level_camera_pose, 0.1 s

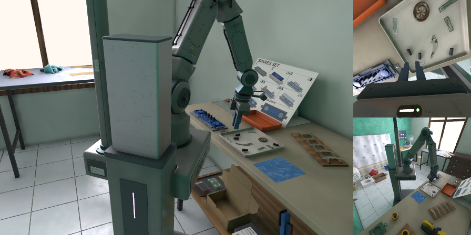R 271 468 1000, -8 99 6, 5 6 -100, 17. Base. Camera 533, 1 40 92, 100 -2 0
R568617500492599506505506400017 B500500500

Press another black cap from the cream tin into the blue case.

R571620495473596500504501400017
